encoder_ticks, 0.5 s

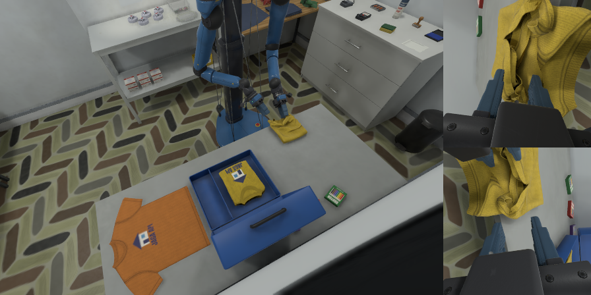R joints -32 -28 121 -23 -39 -51, 411 -71 861, 81 22 -55, 57 -4 82, 40. L joints -32 -20 103 -39 -23 -43, 465 43 821, 87 -25 -42, -42 5 -91, 37. Torso joints 681. Base. Camera 1086 -680 1823, -51 21 -83, 48 87 -8
1680,1725,3423,1788,1600,1465,40,1688,1823,3215,1602,1786,1562,37,681,0,0,2048

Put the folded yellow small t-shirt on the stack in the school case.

1680,1725,3422,1788,1600,1465,40,1689,1874,3171,1614,1782,1549,37,681,0,0,2048
